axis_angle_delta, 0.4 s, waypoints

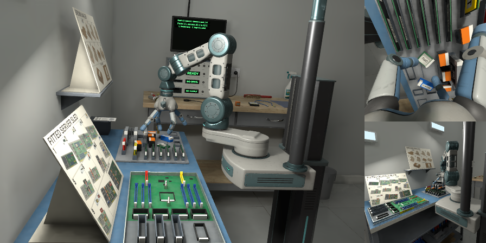R 409 -233 99, 0 0 -100, 55 -83 0, 52, tips 0 -35 157, 124 0 138, 0 36 158, -124 0 138. Base. Camera 513 1277 486, -12 -97 -22, -99 11 7

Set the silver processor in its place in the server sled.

position: 0.0 0.0 0.0; rotation: 0.00 -0.01 -1.00 2.8; gripper: 4.4; thumb: 0.0 0.3 0.1; index: -0.1 0.0 0.1; middle: 0.0 -0.4 0.0; ring: 0.0 0.0 0.1
base: 0.0 0.0 0.0
